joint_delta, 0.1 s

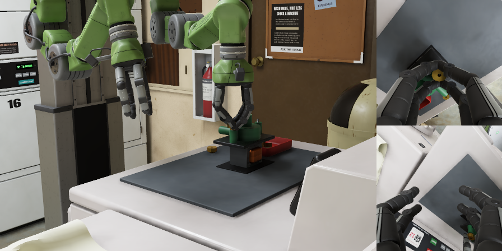R joints 11 -30 82 76 56 -143 -88, 485 -277 177, 30 -6 -95, -65 72 -25, 68, tips 18 -42 147, 18 42 147, -18 42 146, -18 -42 147. L joints -28 28 48 30 130 134 -155, 574 -64 123, 0 0 -100, -68 -73 0, 0, tips 19 2 145, 18 -5 147, -18 -2 145, -18 4 146. Torso joints 802. Base. Camera 1282 -985 378, -66 72 -22, 74 68 -2

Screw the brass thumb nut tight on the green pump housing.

R500499500501500500500501t500499500m500501500r500499500 L500499503500498503501500t499499498i500508495m500504497r500493496
